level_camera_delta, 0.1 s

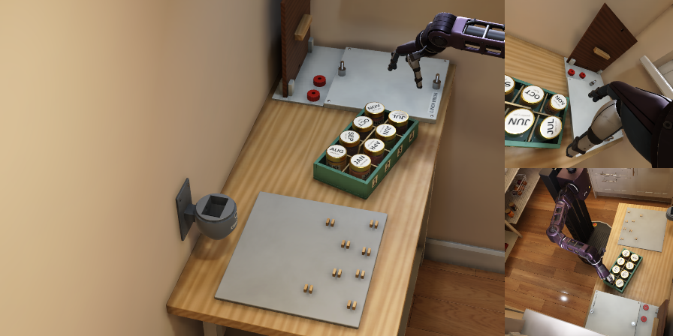R 329 1220 1713, 0 100 0, -55 0 83, 81, tips 12 -11 103, 20 89 104, 5 89 105, -8 34 55, -18 32 49. Base. Camera 1417, -3 66 75, 100 4 0

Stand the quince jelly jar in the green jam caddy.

R500501501t500500501i500500500m500499500r500500500l500500499 B500500500
